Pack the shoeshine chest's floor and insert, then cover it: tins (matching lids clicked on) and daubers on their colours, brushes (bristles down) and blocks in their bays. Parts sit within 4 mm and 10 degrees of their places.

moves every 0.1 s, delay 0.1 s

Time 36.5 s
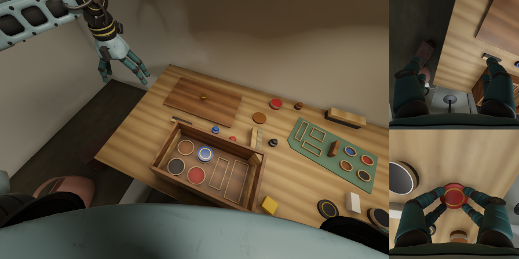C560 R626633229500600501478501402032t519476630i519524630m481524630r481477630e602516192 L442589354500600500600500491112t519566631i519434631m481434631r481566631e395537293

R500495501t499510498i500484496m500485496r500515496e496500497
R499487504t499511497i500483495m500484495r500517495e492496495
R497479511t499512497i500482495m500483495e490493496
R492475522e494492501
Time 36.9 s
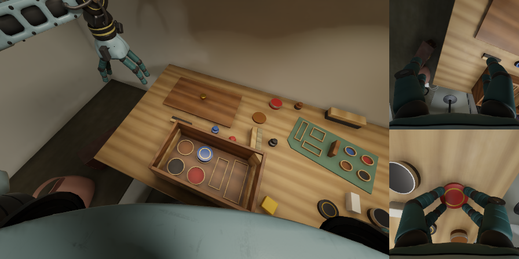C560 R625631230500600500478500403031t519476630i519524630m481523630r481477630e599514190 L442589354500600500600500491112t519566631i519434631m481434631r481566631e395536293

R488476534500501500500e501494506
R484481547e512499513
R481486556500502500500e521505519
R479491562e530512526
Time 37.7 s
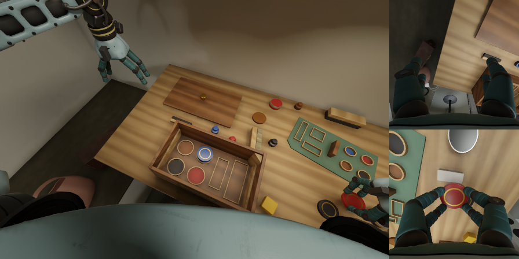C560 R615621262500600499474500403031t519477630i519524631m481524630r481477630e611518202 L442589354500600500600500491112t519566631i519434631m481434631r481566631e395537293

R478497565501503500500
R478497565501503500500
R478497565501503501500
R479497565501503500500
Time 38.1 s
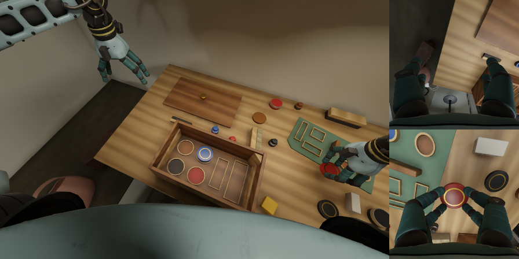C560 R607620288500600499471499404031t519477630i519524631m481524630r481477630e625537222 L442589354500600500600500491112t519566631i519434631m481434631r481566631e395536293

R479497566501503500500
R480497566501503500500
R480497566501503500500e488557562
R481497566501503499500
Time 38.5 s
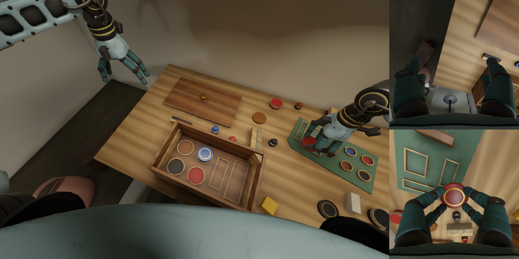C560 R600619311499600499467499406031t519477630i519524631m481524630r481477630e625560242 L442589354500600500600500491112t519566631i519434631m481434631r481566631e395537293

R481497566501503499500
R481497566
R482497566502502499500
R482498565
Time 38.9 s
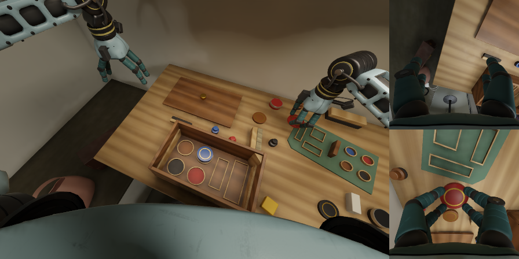C560 R594618334499600499463499407031t519477630i519524631m481524630r481477630e615570264 L442589353500600500600500491112t519566631i519434631m481434631r481566631e395536292

R483499561502501499500
R486501553
R490504542501501499500
R494506527
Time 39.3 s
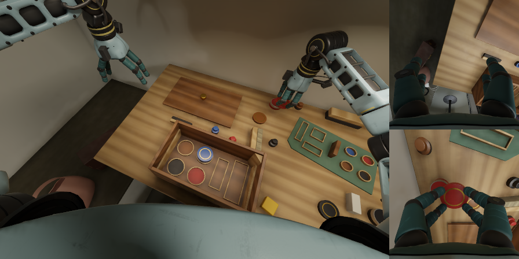C560 R588618355499600499462499408031t519477630i519524631m481524631r481477630e601570281 L442589353500600500600500491112t519566631i519434631m481434631r481566631e395536292

R498507515
R501505505
R502503501
hold
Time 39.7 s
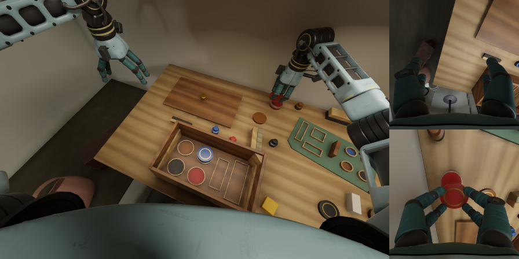C560 R587620361499600499461499408031t519477630i519524631m481524631r481477630e597570285 L442589353500600500600500491112t519566631i519434631m481434631r481566631e395536292

R501500499501500499500
hold
hold
hold
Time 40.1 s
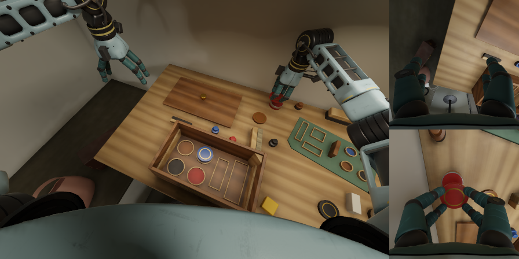C560 R587621361500600500461500408031t519477630i519524631m481524631r481477630e598570284 L442589353500600500600500491112t519566631i519434631m481434631r481566631e395536292

R503500498
R506502498
R511504498
R513506498500499501500
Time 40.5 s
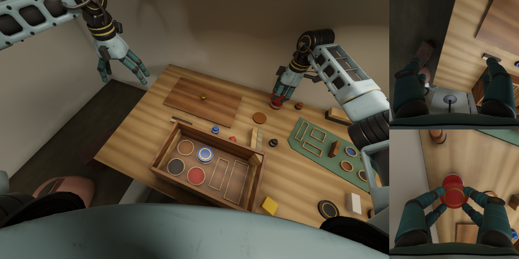C560 R589621361500600500461500408031t519477630i519524631m481524631r481477630e598570284 L442589353500600500600500491112t519566631i519434631m481434631r481566631e395536292

R510510498
R505513498
R501514498
R500513498
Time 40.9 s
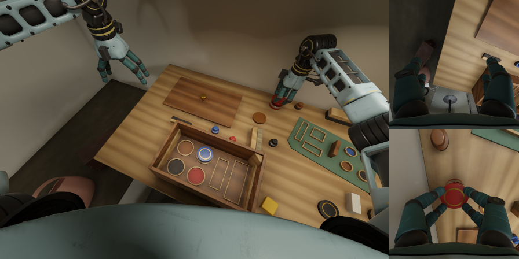C560 R592625360499600500462500407031t519477630i519524631m481524631r481477630e598570284 L442589353500600500600500491112t519566631i519434631m481434631r481566631e395536292

R500511498
R500509499
hold
hold
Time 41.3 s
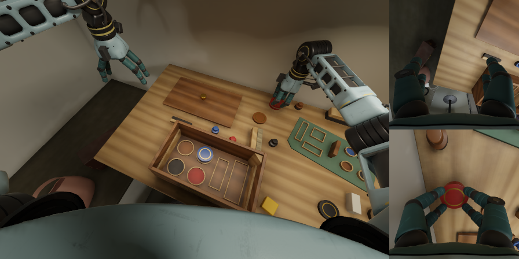C560 R592629360499600500462500407031t519477630i519524631m481524631r481477630e598572284 L442589353500600500600500491112t519566631i519434631m481434631r481566631e395536292

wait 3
R500503499
R500507499
R500510499
R500514499
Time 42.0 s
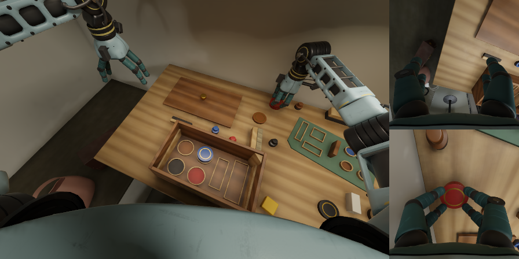C560 R592629361500600500462500407031t519477630i519524631m481524631r481477630e598572284 L442589353500600500600500491112t519566631i519434631m481434631r481566631e395536293

R500514499
R500512499
R500506499
R500500499
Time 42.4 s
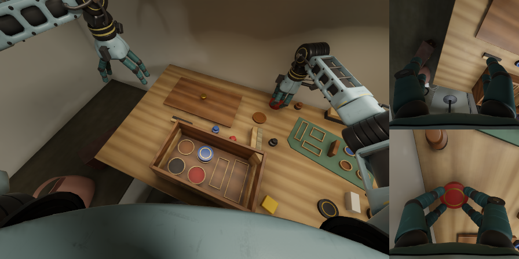C560 R592630362500600501462501407031t519476630i519524630m481523630r481477630e597572285 L442589354500600500600500491112t519566631i519434631m481434631r481566631e396537294

R500498499
hold
hold
hold
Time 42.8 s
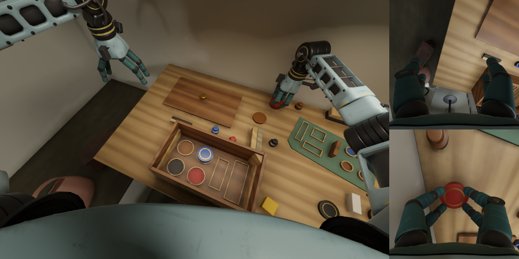C560 R592629360500600500462500407031t519477630i519524631m481524631r481477630e597572283 L442589353500600500600500491112t519566631i519434631m481434631r481566631e395536292

hold
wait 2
Rt499509497i500484495m500485495r500514495
Rt499501500i500495499m500496499r500504499
R500498499t499491500i500507500m500508500r500491500
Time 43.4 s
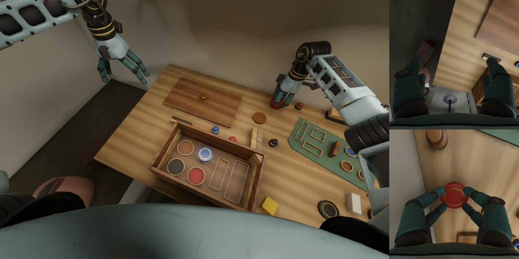C560 R592629360500600500462500407031t519477630i519524631m481524631r481477630e598572283 L442589353500600500600500491112t519566631i519434631m481434631r481566631e395536292

Rt500487501i500512501m500512501r500487501
Rt500488501i500514501m500513501r500486501
Ri500508500m500508500r500492500
Rt500498500r500497500
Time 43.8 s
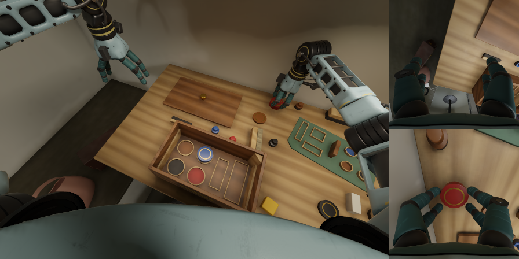C560 R592629360500600500462500407054t519465631i519535631m481534631r481466631e598572284 L442589353500600500600500491112t519566631i519434631m481434631r481566631e395536292

hold
R499499498
hold
R500498498
hold
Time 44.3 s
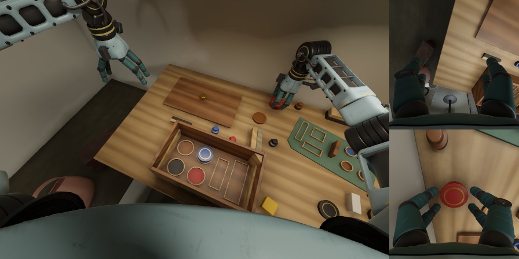C560 R592629360500600500462500407057t519464631i519536631m481536631r481464631e598572283 L442589353500600500600500491112t519566631i519434631m481434631r481566631e395536292

R500500499
R500503499
R500506498
R500508498
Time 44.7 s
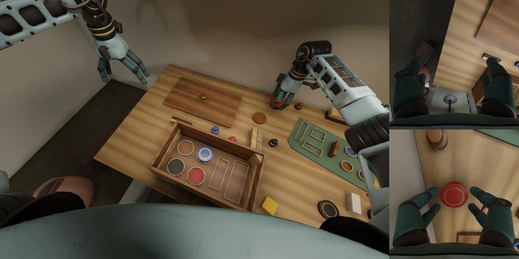C560 R592629360499600500462500407057t519464631i519536631m481536631r481464631e598572283 L442589353500600500600500491112t519566631i519434631m481434631r481566631e395536292

R500507498
R500505499
hold
hold
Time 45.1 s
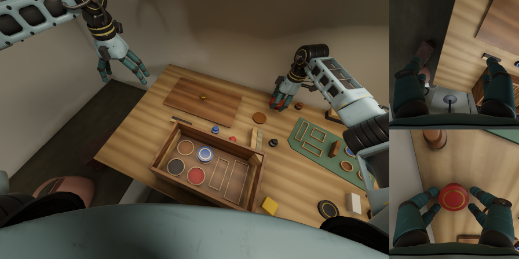C560 R592632360499600500462500407057t519464631i519536631m481536631r481464631e597573283 L442589353500600500600500491112t519566631i519434631m481434631r481566631e395536292

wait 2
Rt500505500i500495500m500495500r500505500
hold
R500500498t500505500i500495500m500495500r500505500
Rt500505500i500495500m500495500r500505500
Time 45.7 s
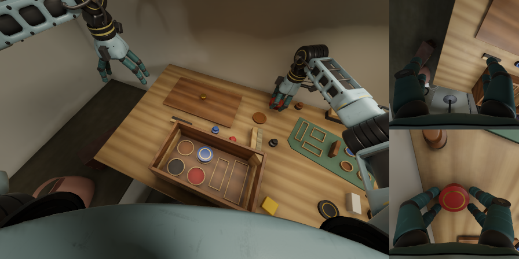C560 R592632360500600500462500407049t519468631i519533631m481533631r481468631e597573283 L442589353500600500600500491112t519566631i519434631m481434631r481566631e395536292

Rt500505500i500495500m500495500r500505500
Rt500501500i500495500m500500501r500501500
Rt500505499i500492499m500491499r500508499
R499499499t500516495i500476493m500475493r500524493
R500495499t500526491i500463485m500462484r500538484
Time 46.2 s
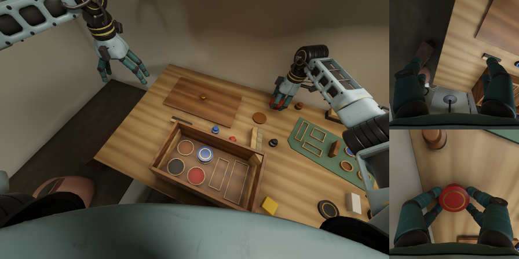C560 R592632360500600500462500407041t519471631i519529631m481529631r481471631e597573283 L442589353500600500600500491112t519566631i519434631m481434631r481566631e395536292

R500490499t500527490i500461482m500461482r500539482
R500483499t499525491
R499479499
R499483499
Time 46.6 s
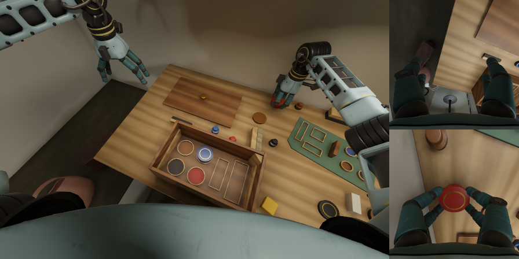C560 R592629360500600500462500407038t520473630i519528631m481528631r481473631e598572283 L442589353500600500600500491112t519566631i519434631m481434631r481566631e395536292

hold
hold
hold
hold
R499493498
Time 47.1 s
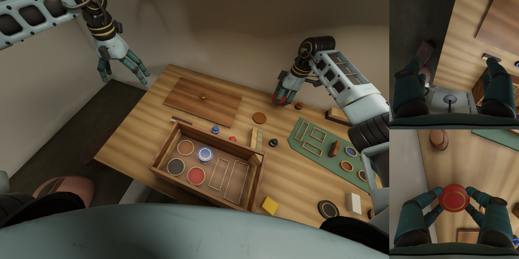C560 R592626360500600500462500407038t519473630i519528631m481528631r481473631e598571283 L442589353500600500600500491112t519566631i519434631m481434631r481566631e395536292

R497486496500499500500
R489480489500496500500
R479477480500492500500
R467477469500488500500
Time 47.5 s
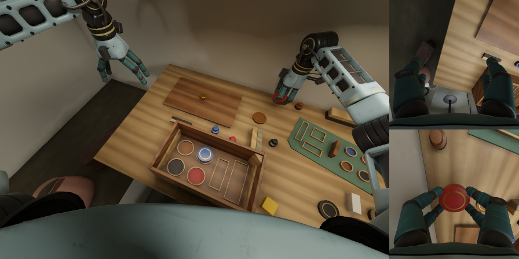C560 R590621358500600500464500407038t519473630i519528631m481528631r481473631e600570282 L442589353500600500600500491112t519566631i519434631m481434631r481566631e395536292

R459479461500484500500
R453481456499480500500
R451483455499477500500
R450484455499475500500
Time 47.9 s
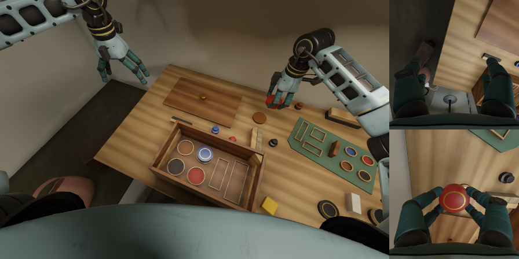C560 R573613344501600501487501401038t519473630i519528631m481528631r481473631e607571276 L442589353500600500600500491112t519566631i519434631m481434631r481566631e395536292

R449486454499474501500e503498497
R449486454498473501500e501495501
R449486454498472501500e499489506
R450486454498471500500e497485510
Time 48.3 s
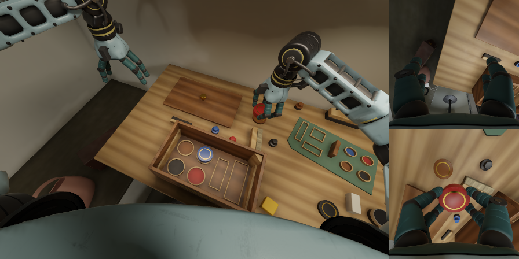C560 R556608329500600501519501402038t519473630i519528631m481528631r481473631e608570275 L442589353500600500600500491112t519566631i519434631m481434631r481566631e395537292

R450486454498470500500e495483513
R449486454499470501500e490481517
R449486454498471501500e486483520
R449485454499472501500e481482523
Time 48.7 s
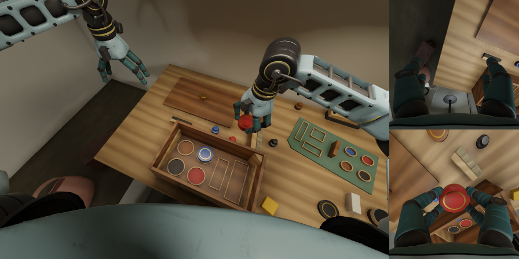C560 R538604314501600500552500414038t519473630i519528631m481528631r481473631e605563280 L442589353500600500600500491112t519566631i519434631m481434631r481566631e395536292

R450485454498472501500e473483526
R450486454499473501500e469479527
R450487454499474501500t499523492i501461482m501461482r501538483e461481528
R451489454499477501500
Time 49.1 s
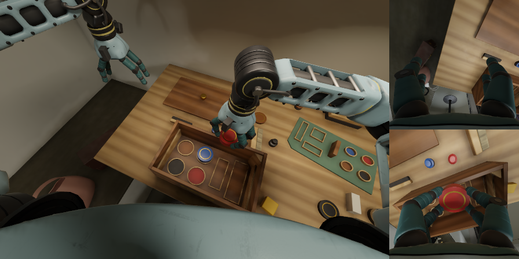C560 R521599298500600500576499435038t519473630i519528631m481528631r481473631e595557290 L442589353500600500600500491112t519566631i519434631m481434631r481566631e395536292

R453493456499479501500
R457498460499483501500
R463505466499486501500
R473514475499490501500
